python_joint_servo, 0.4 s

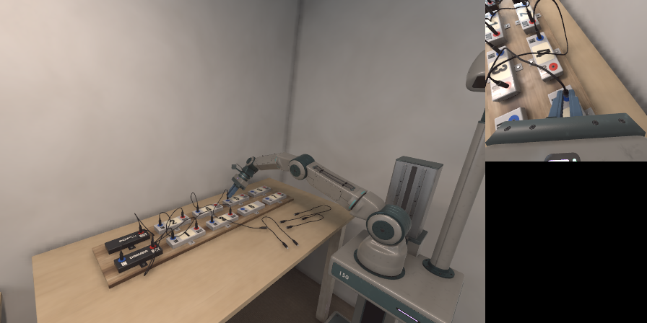R joints 88 68 -12 43 54 67 -94, 169 -753 72, 60 -21 -78, -32 -95 1, 10. Torso joints 514. Base. Camera 912 184 646, -63 -71 -30, -76 65 4
arm.servo_j([1.533, 1.191, -0.209, 0.747, 0.942, 1.161, -1.645])
arm.gripper.move(0.010)
torso.move(0.514)
base.move(0.000, 0.000, 0.000)

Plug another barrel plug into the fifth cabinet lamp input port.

arm.servo_j([1.536, 1.224, -0.199, 0.741, 0.945, 1.140, -1.662])
arm.gripper.move(0.000)
